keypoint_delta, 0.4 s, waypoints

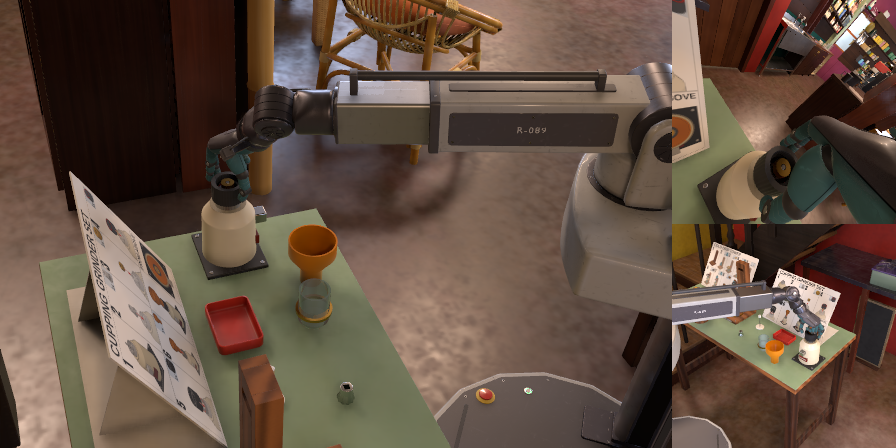R -142 963 1249, 0 100 -2, -68 2 73, 70, tips 15 5 122, 24 90 123, 6 90 123, -9 32 78, -18 32 70. Camera 1132, 4 64 77, 100 -6 0

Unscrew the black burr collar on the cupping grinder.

R501500499429501491569499518t500504500i500494500m500494500r500500499l500500501
